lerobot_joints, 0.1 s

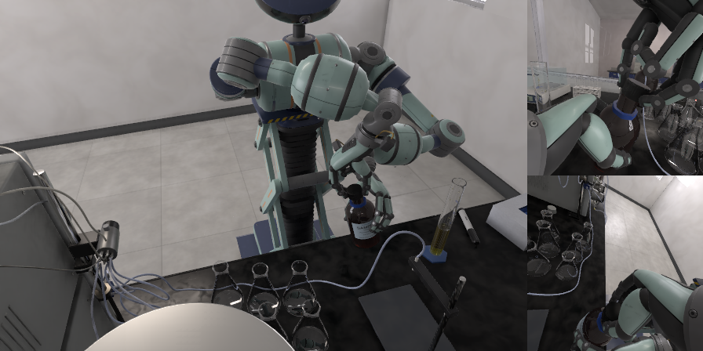R joints 121 5 -119 76 -52 97 -1, 530 -24 1051, 12 24 -96, -50 -82 -27, 28, tips 17 21 124, 23 65 125, 6 64 125, -10 43 56. L joints 56 30 -73 125 3 -87 118, 539 0 955, 45 -52 -73, -87 -44 -22, 61, tips 18 -11 125, 21 -87 127, 3 -87 126, -13 -87 122. Torso joints 378. Camera 1117 -346 1594, -79 15 -60, 23 97 -6
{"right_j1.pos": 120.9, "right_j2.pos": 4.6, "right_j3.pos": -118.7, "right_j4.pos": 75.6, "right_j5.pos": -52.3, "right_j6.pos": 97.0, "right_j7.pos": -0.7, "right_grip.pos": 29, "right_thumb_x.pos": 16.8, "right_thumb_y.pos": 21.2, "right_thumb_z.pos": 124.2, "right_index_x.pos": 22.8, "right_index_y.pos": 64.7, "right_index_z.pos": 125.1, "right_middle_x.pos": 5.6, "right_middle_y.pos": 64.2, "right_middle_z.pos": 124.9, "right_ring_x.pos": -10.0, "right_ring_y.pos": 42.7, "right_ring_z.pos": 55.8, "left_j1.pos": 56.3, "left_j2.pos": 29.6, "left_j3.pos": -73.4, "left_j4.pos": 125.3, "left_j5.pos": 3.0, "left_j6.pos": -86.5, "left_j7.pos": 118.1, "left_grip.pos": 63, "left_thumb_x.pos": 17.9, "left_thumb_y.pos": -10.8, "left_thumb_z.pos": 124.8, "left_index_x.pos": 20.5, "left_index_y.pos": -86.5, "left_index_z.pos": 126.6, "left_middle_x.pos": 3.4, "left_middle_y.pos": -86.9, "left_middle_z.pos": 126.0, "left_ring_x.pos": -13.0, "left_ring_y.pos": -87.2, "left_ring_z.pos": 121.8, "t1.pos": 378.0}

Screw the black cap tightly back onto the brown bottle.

{"right_j1.pos": 121.1, "right_j2.pos": 4.8, "right_j3.pos": -118.6, "right_j4.pos": 77.2, "right_j5.pos": -54.0, "right_j6.pos": 96.0, "right_j7.pos": -2.2, "right_grip.pos": 14, "right_thumb_x.pos": 16.0, "right_thumb_y.pos": 36.2, "right_thumb_z.pos": 121.2, "right_index_x.pos": 21.8, "right_index_y.pos": 57.0, "right_index_z.pos": 122.9, "right_middle_x.pos": 5.7, "right_middle_y.pos": 59.9, "right_middle_z.pos": 123.7, "right_ring_x.pos": -10.0, "right_ring_y.pos": 42.4, "right_ring_z.pos": 55.8, "left_j1.pos": 56.5, "left_j2.pos": 29.6, "left_j3.pos": -73.2, "left_j4.pos": 125.5, "left_j5.pos": 3.5, "left_j6.pos": -86.8, "left_j7.pos": 118.0, "left_grip.pos": 48, "left_thumb_x.pos": 20.8, "left_thumb_y.pos": -55.0, "left_thumb_z.pos": 111.6, "left_index_x.pos": 20.6, "left_index_y.pos": -70.0, "left_index_z.pos": 126.0, "left_middle_x.pos": 4.7, "left_middle_y.pos": -65.3, "left_middle_z.pos": 122.1, "left_ring_x.pos": -12.4, "left_ring_y.pos": -83.0, "left_ring_z.pos": 121.4, "t1.pos": 378.1}
